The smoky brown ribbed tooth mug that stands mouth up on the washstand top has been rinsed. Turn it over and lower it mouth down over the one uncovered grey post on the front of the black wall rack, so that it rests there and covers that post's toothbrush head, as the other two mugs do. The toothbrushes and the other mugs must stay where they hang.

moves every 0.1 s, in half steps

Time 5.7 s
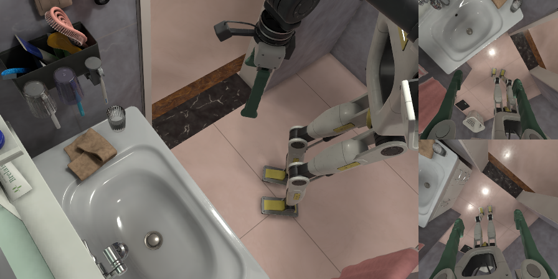C561 R560645475500600500512500599124e620568519 L544652364500600500513500599124e602574319

hold
R498508500e488514506 L500508500
R498524500500500498500e476532512 L498524500500500498500e490520498
R496542502e476544512 L496542500e486536498
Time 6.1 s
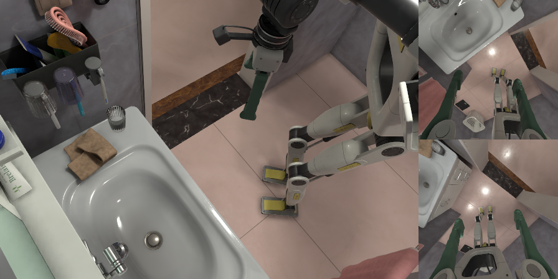C561 R560649475501600500513500599124e617571521 L544656364501600500513500599124e601576319

R496550502500500498500e484548512 L494554500500500498500e484548494
R498554500e486550514 L492580500500500494500e468564496
R502544498e492544510 L492582502500500492500e464564502
R500542498e492544510 L492580502498500492500e464564506
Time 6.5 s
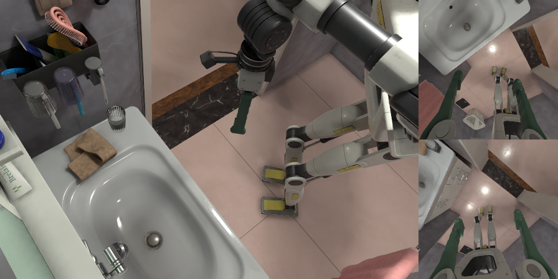C561 R560660475501600500513500599124e614582524 L542673364506600499512500599124e595589318

R498546500498500498500e488546508 L492572502498500492500e470558506
R494560502498500494500e480552506 L494572502500500492500e472558504
R492566502500500494500e474556502 L494568502500500494500e476556502
R492564500500500494500e476556502 L494564500500500494500e478554502
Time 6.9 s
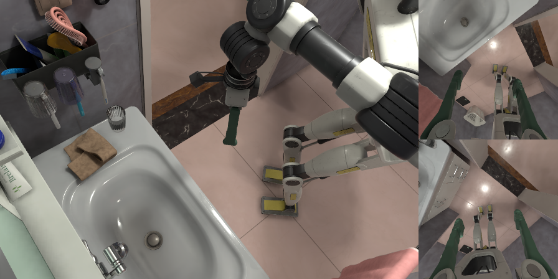C561 R558674475505600499513500599124e610593525 L541689365511599499513500599124e588602319

R494560500500500494500e480552502 L496560498500500494500e480552504
R496548500500500496500e486546498 L498548500e486544504
R498526500e494530498 L500526500498500498500e494528504
Re500510498 Le500510504
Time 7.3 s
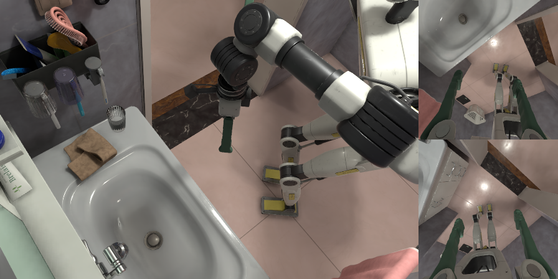C561 R557682475507600499513500599124e607603525 L540697365514599498512500599124e585611320

L502500502500500500500
hold
hold
hold
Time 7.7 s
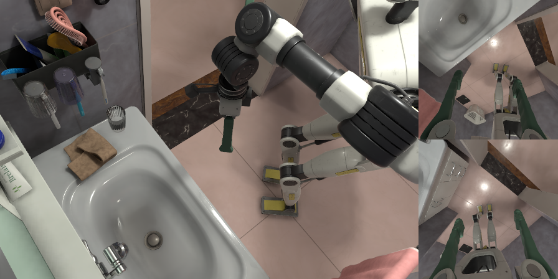C561 R557682475507600499513500599124e607603525 L541697365514599498512500599124e586611320

L486520512500500500460
L472542526
L454564542502502506500
L440580552506502516500
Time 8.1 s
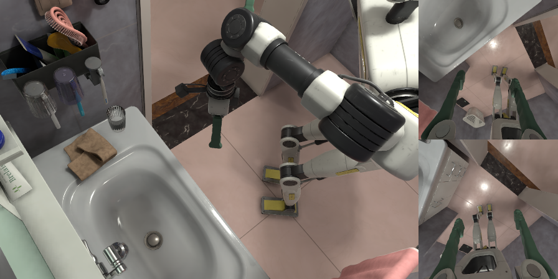C561 R558682475507600499513500599124e607603525 L533707372511599499513500599106e579615324

L430590558510506532500e470548484
L426592558516508548500e482550462
L430584556518508556500e488552452
L436576552520510558500e488556454
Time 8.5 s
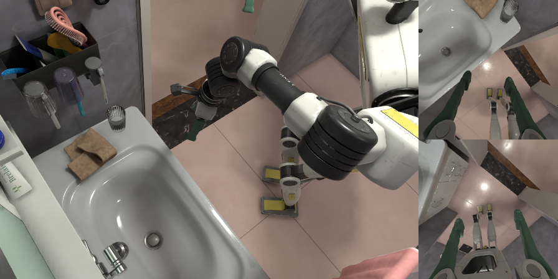C561 R558682475507600499513500599124e607603525 L518727384478597509520496598084e574626320

L436570550518510556500
L434568546516508556500
L434568542514506556500
L436564538514502554500e470582496
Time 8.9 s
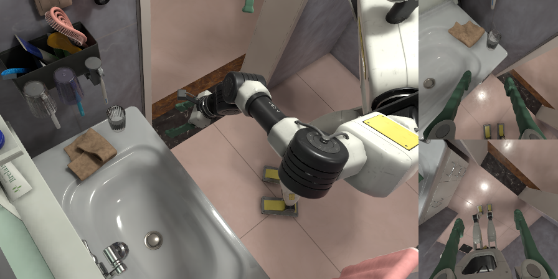C561 R557682475507600499513500599124e607602525 L504742394443580520527495596084e568641316

L438562534512500552500e468588506
L436562532510498550500e466594516
L432566528506494544500e466598530
L438562522504492534500e474600528
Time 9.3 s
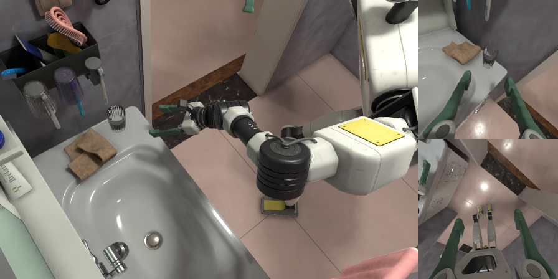C561 R557682475507600499513500599124e607603525 L489756400420557521525499597084e561660321

L444554518504494522500e484590520
L456544512502496512500e494578506
L466530510e500560500
L480518504e502536498
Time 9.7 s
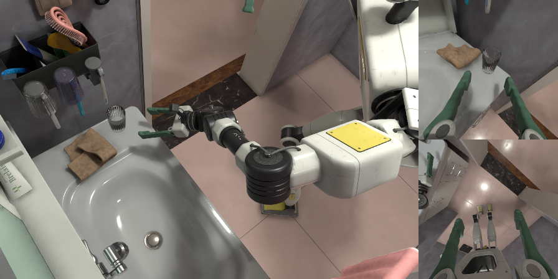C561 R558682475507600499513500599124e607603525 L481765403416551519522500597084e558677324

L492508500e500510502
hold
hold
L482510506
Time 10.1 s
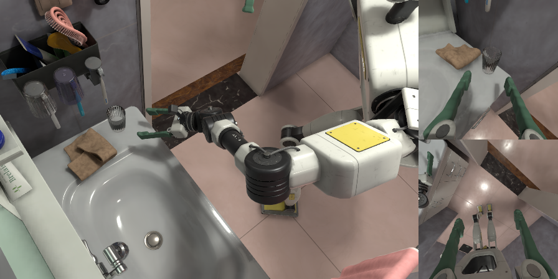C561 R558682475507600499513500599124e606603525 L480765403416550520523500597084e558678324

L460522510
L442534516
L432536518e488530550
L430532520e488526556
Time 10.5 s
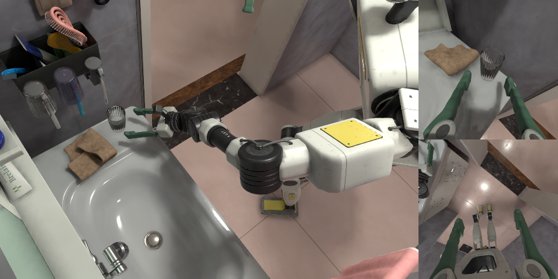C561 R557682475507600499513500599124e606603525 L467772407416550520523500597084e556684332

L432520518e492524550
L442514514e494522544
L450506510
L464506508
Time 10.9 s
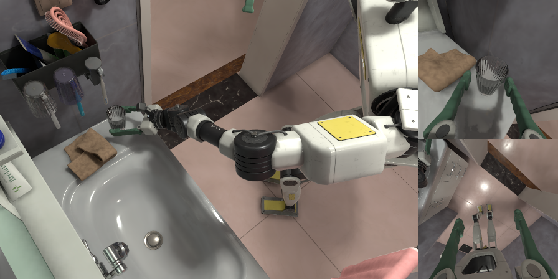C561 R557682475507600499513500599124e606603525 L454775410416550520523500597084e555688341

L474502506
L486500502
hold
hold
L500500500500500500460
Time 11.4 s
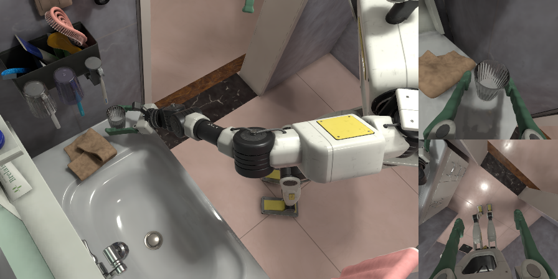C561 R558682475507600499513500599124e607603525 L452775410416550520523500597084e555690344

L500500500500500500460
L500500500500500500460
L500500500500500500460
L500500500500500500460
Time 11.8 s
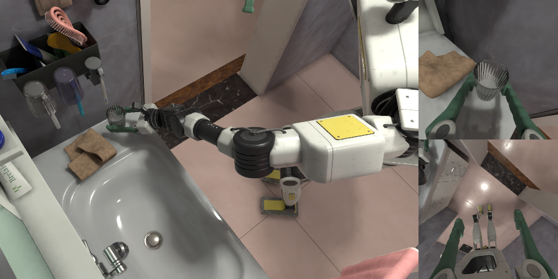C561 R557682475507600499513500599124e606603525 L452775410416550520523500597056e555690344

L500500500500500500490
L502496500500500500490
L506480496500500500490
L512462490e498466476
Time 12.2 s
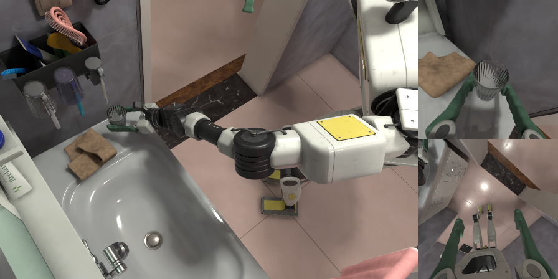C561 R557682475507600499513500599124e606603525 L453772410416550520523500597056e555689343

L532448472e502452450
L554444454498502502500
L570440440490512512500e526458392
R500500498 L578440434478524522500
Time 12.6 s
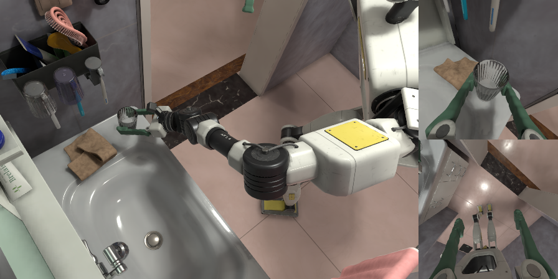C561 R557682475507600499513500599124e606603525 L465760399414546522528507596056e558678326

L566442442468532532500
L546444456460536538500
L530448468458534540500
L516450476460530540500
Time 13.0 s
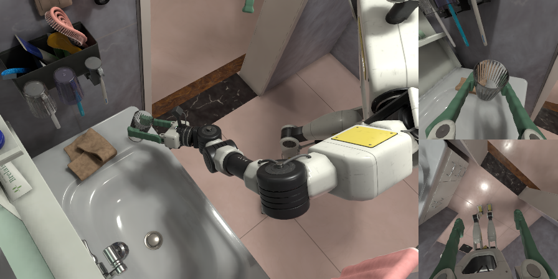C561 R557682475507600499513500599124e606603525 L475748390411531533544543579056e563669313

L508452482460526540500e512500478
L504448484458524542500e518516466
L500444486458524544500e516520468
L496442488456522550500e514518476
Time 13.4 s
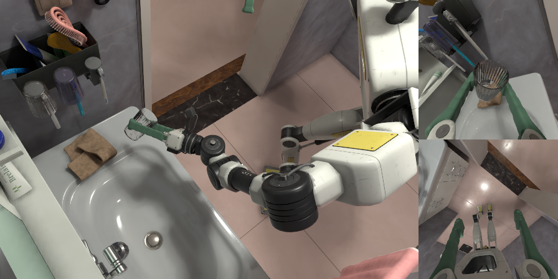C561 R557682475507600499513500599124e606603525 L476736387410515542537577552056e566669307

L490436492452522556500e514526476
L488432494450518560500e520540468
L488432492450514562500e526550462
L488432492450510562500e526552466
